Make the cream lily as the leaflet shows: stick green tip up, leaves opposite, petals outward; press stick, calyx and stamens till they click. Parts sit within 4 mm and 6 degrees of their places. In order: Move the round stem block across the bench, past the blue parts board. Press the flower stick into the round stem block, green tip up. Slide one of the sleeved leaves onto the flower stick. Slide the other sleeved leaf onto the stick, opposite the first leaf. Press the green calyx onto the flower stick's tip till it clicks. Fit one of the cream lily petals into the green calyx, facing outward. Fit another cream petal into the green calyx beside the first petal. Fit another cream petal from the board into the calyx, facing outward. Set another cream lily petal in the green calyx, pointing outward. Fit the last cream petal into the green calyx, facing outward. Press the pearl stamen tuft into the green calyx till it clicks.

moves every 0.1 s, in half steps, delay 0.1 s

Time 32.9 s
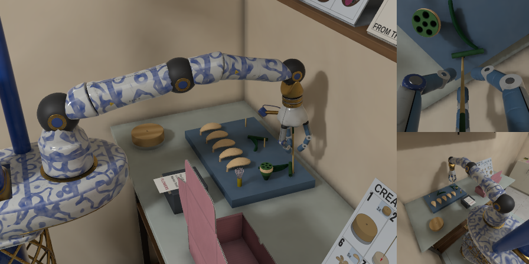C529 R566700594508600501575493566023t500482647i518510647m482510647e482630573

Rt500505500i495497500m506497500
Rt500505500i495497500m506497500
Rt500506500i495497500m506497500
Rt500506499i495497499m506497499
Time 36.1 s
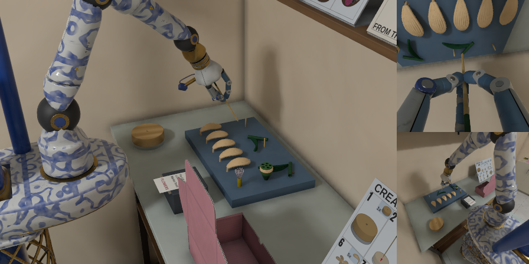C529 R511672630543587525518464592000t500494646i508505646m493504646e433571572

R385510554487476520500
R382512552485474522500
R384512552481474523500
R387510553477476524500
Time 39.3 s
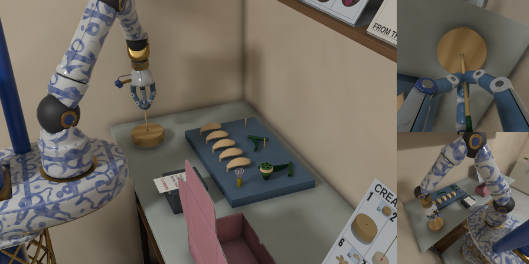C529 R446695666502600505490495599000t500494646i508505646m493504647e436583599

R500502498t500502499i497499498m503499498
R500504498t500499500i501500500m499500500
R502506500i501500500m499501500
R502510500t500498500i501501500m499501500
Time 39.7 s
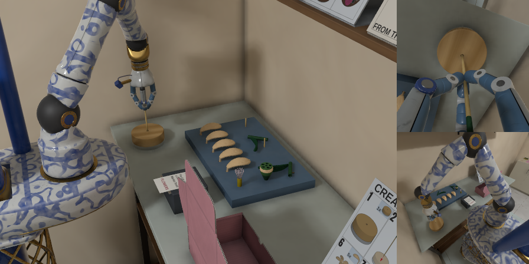C529 R446696666502600505489495599001t500494646i509505646m492505647e436583599

R500514500t500497500i502501500m498501500
R500518500t500493500i505503500m495503500
R500518500t500490501i507504500m493504500
R500518500i504503500m494503500
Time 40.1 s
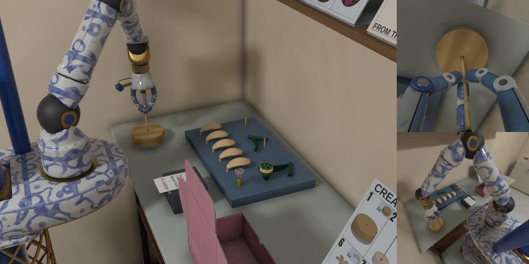C529 R446699666502600505489495599011t500488646i513507647m489507647e437584601

R500524498
R500528498t500498500
R500528500
R500524500
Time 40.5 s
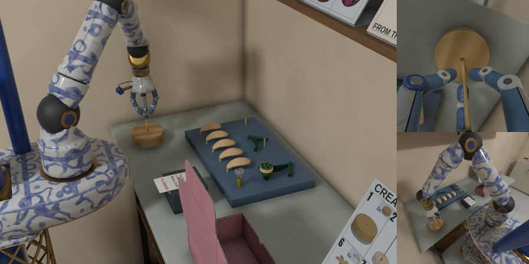C529 R446702666502600506489495599021t500482647i516509647m484509647e438585602

R500524498
hold
hold
R500492498t500495500i505503500m495503500
R500460498
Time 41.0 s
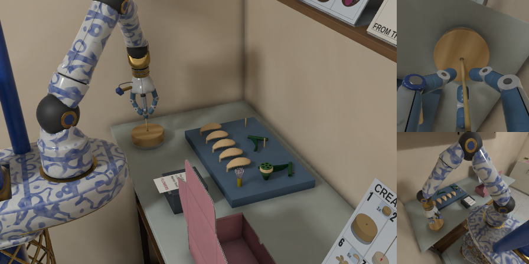C529 R446702666503600506489494599021t500481647i516509647m484510647e438586603

R502422500m496502500
R500396498
R502388498
R510392497
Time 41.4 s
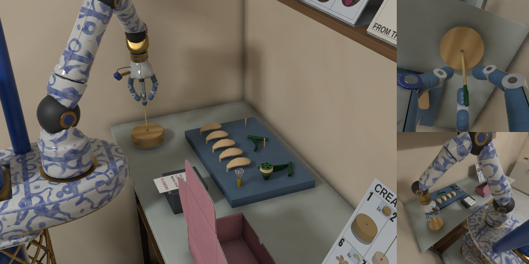C529 R446685666503600506490495599031t500476647i521512647m479512647e434580596

R538414486502498500500
R569442473506496497500
R597474471511496492500
R611494471516494485500
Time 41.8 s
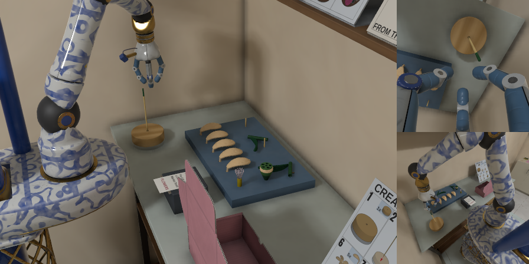C529 R456669662504600509488492599032t500476647i521512647m479512647e431574587

R617506470519494481500
R618508466519494477500
R615508460517494475500
R615510456515494476500
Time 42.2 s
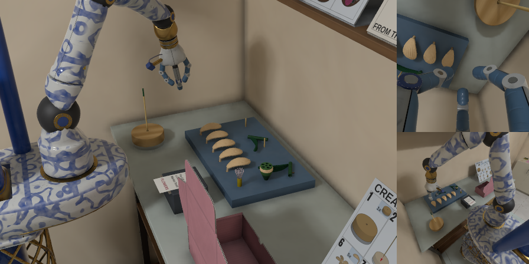C529 R481670656517596521481482597032t500476647i521512647m479512647e434574580

R614514451512496474500
R611516447510496474500
R609516443505496477500
R606516440501498480500
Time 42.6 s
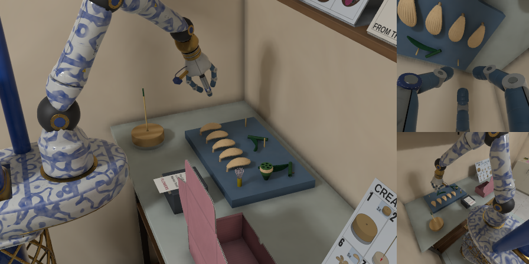C529 R505673646532590529474478594032t500476647i521512647m479512647e439575575

R604518436497498482500
R599520433494496487500
R595524429491496491500
R590528428489496496500
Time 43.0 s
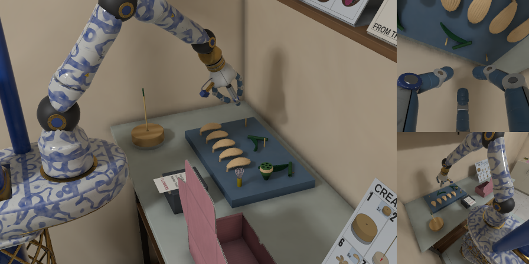C529 R527676632540587527470484594032t500476647i521512647m479512647e448579571

R584528427488496502500
R578530426487496506500
R574532426485496510500
R572532426486496514500
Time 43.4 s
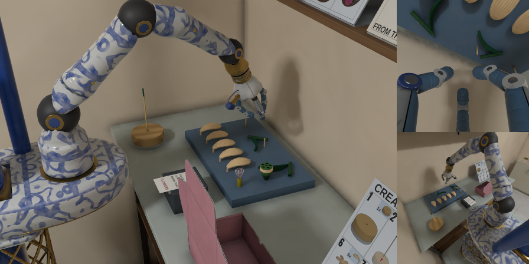C529 R544683616537591520467493594032t500476647i521512647m479512647e459588565

R568532427489496518500
R566532429489496520500
R563536432491496520500
R557546437493494519500
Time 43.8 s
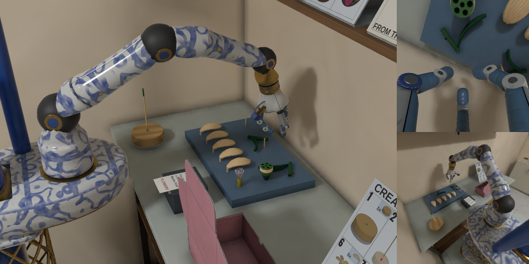C529 R558690601523597512465497594032t500476647i521512647m479512647e472603561

R541568451494496517500
R526586468496496513500
R512582486
R503564495
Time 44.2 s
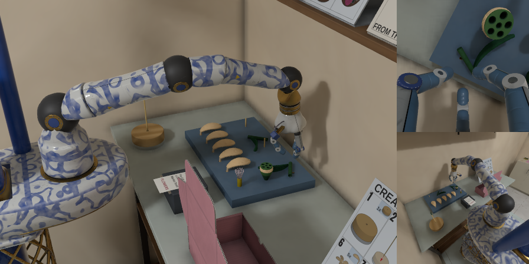C529 R565705592510599509462496592032t500476647i521512647m479512647e482625562

R500534500
hold
hold
hold
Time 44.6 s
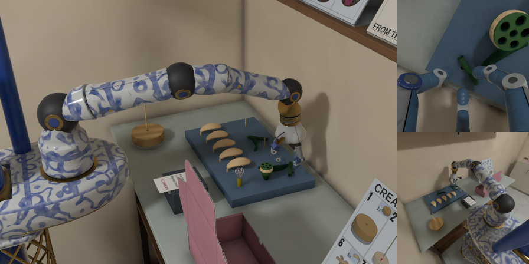C529 R566712591511599509462496592032t500476647i521512647m479512647e483630563

hold
R501516504492504501500
R503532508484506502500
R503536508486506502500
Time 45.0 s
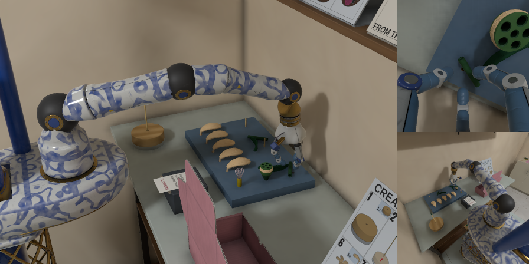C529 R566713592511599505464499593032t500476647i521512647m479512647e484631564

R503532504492504501500
R500528502
R500526502
R502516500
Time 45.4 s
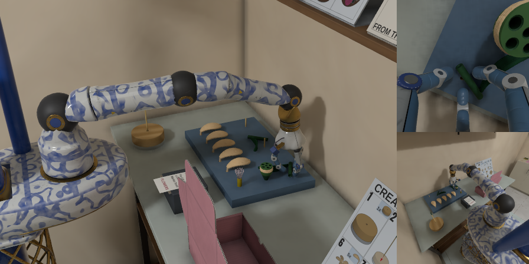C529 R566720593510600500466503594032t500476647i521512647m479512647e484638569

hold
hold
Rt500503500i499499501m503498500
Rt500505500i497498501m505497500
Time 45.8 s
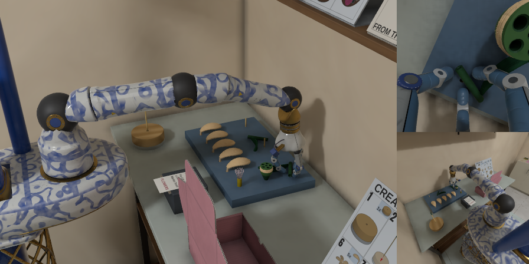C529 R566721593510600500466504594031t500476647i520512646m479512647e484640570

Rt500505500
Rt500505500i496497500m505497500
Rt500505500i496497500m505497500
Rt500505500i496498500m505497500
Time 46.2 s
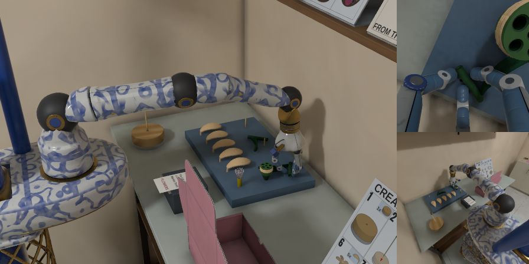C529 R566721593510600500466504594020t500483647i517510646m485509647e484640570

Rt500505500i496498501m505497500
Rt500505500i501501501m505497500
Rt500506499i501501500m506497499
Rt500506499m507497499
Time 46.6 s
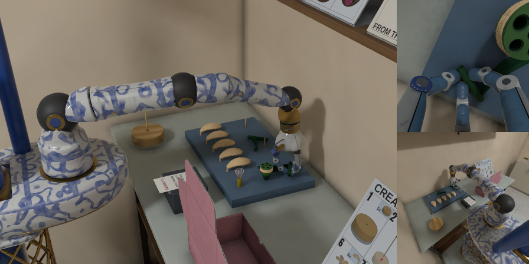C529 R566721593510599500466504594012t500488647i515509647m489506648e484640570

Rt500506499m507497499
Rt500506499
Rt500503498i497498499m505498497
Rt500504497i495497498m507497495
hold
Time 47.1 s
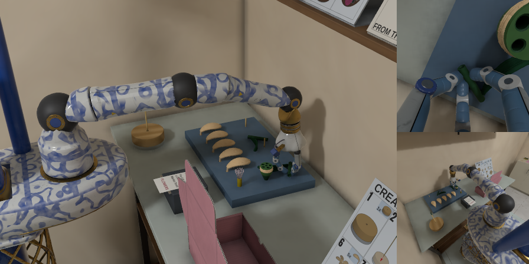C529 R567721592510599500466504594008t500491647i516510646m493504648e485640570

Rm506498497
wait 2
R500478500500500498500
R500450500
R498432500500500498500
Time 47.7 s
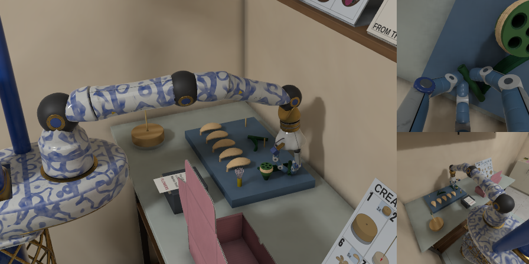C529 R567718593511599500466504594007t500492646i517510646m493504647e484638569

R496428501t500503499
R492422503
R487414506500498500500
R481402511500492490500e472410474
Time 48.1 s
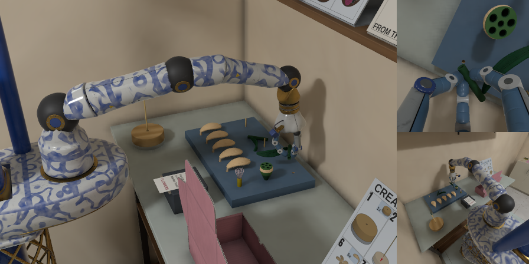C529 R566705593512599500466504594007t500492646i517510646m493504647e482628568

R476394514503484479500e454382464
R468388515500478472500m505497497e436372467
R462392518498478470500e426378479
R450400528493476469500
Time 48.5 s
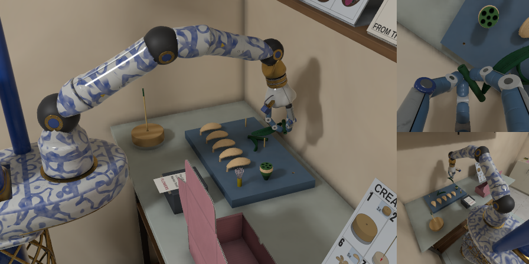C529 R560680596528596502456511589007t500492646i517510646m493503647e473605562

R436412534489476469500
R424428544485476470500i496497498
R415444551483476468500
R405462555479474469500
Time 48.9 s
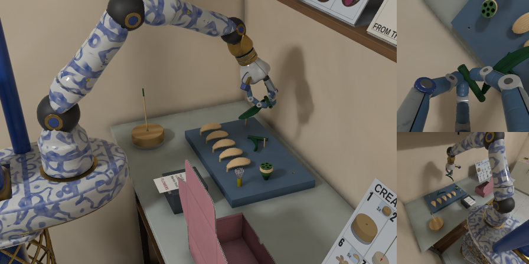C529 R547663604549587502446529579007t500492646i517509646m493503647e454582563

R399476558475474469500
R399484558473474470500
R400486560471474470500
R400488560467472471500
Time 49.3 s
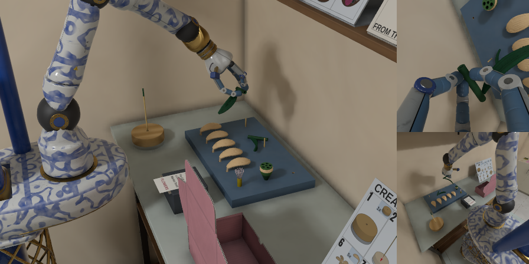C529 R529657615566575500442551563007t500492646i517509646m493503647e432571571

R402488559465472471500
R404488559463472471500
R402486559461472469500i495497498
R402486559461470469500i494497498m506497497
